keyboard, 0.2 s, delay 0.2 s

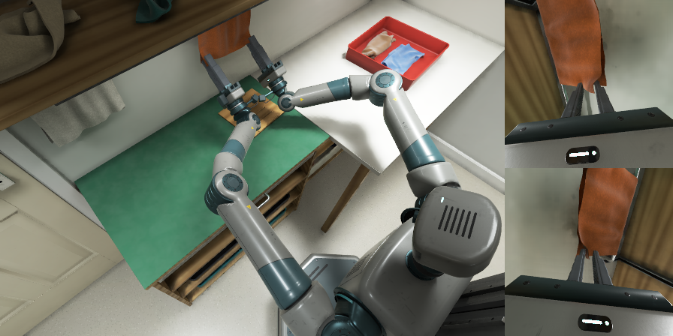R -3 639 941, -55 -57 61, 38 -82 -43, 19. L -152 628 817, -55 -58 61, -39 82 43, 28. Base. Camera 903, 0 85 52, 100 0 0

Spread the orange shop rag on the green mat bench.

R> a2 f4 w1 x19 L> a1 f4 w1 x28
